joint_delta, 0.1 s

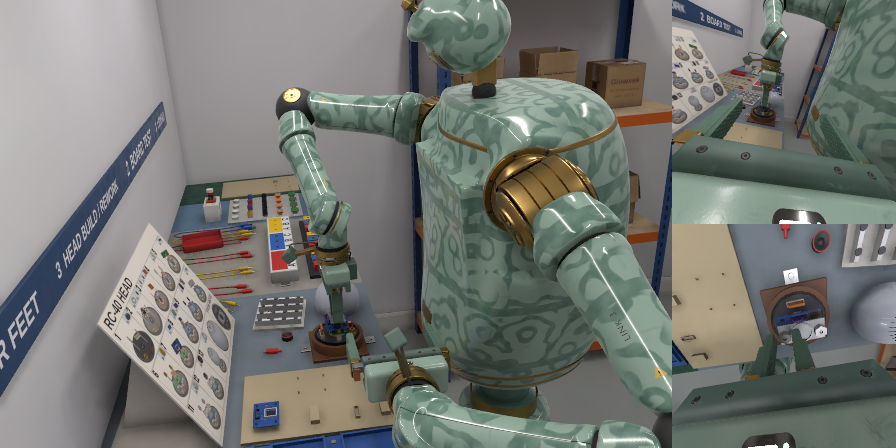R joints 106 30 -132 132 -128 67 -97, 300 -144 94, 0 -1 -100, 6 -100 1, 22. L joints -21 60 -10 129 158 -60 93, 243 144 208, 2 -100 -1, -100 -2 0, 110. Torso joints 377. Base. Camera 380 923 718, -8 -92 -37, -99 11 -7

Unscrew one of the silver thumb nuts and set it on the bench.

R464527539501469555697500 L500500499500499501500500 B500500500
